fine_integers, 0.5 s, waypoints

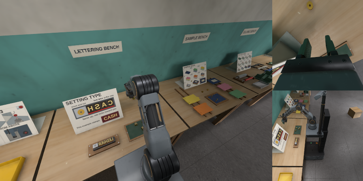R 591 -99 175, 25 -23 -94, -49 -87 8, 44. Base. Camera 17 131 792, 68 -31 -66, -42 -91 0
59106,-9910,17458,28544,-7247,4548,4408,0,0,0

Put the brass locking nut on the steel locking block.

64294,-18520,11179,29152,-4724,7757,4408,0,0,2
